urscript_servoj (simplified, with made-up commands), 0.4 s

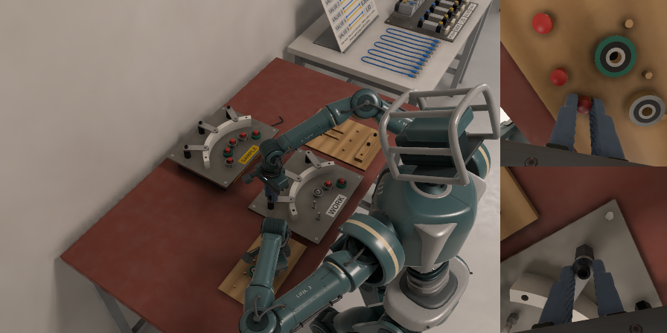R joints 112 -17 -122 64 -51 69 161, 447 134 63, 0 0 -100, 100 -7 0, 21. L joints 98 87 -109 142 -98 83 -63, 270 305 17, 0 1 -100, 88 -48 -1, 15. Torso joints 381. Base. Camera -215 813 1239, 51 -45 -74, -69 -72 -3
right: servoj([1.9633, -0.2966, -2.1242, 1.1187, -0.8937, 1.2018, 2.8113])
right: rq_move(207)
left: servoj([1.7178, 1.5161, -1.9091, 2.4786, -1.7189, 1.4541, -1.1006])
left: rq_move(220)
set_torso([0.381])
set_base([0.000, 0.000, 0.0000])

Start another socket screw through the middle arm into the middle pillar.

right: servoj([2.0248, -0.1300, -2.0523, 1.3134, -0.9614, 1.2299, 2.4456])
left: servoj([1.7233, 1.5144, -1.9021, 2.4798, -1.7088, 1.4617, -1.0989])
left: rq_move(255)
set_base([0.000, 0.000, 0.0002])
